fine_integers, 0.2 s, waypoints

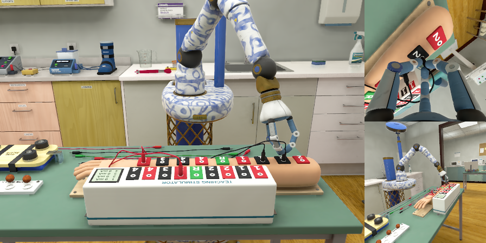R 594 267 926, 43 18 -88, 81 34 47, 7, tips 0 -15 146, 8 4 142, -10 5 143. Base. Camera 1356 -23 1297, -94 -1 -34, -1 100 -2
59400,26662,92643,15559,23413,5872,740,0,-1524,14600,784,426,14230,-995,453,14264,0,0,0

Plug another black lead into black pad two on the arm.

59312,26741,92311,15595,23497,5791,1391,0,-1974,14650,1436,875,14529,-1493,901,14563,-4,-6,0
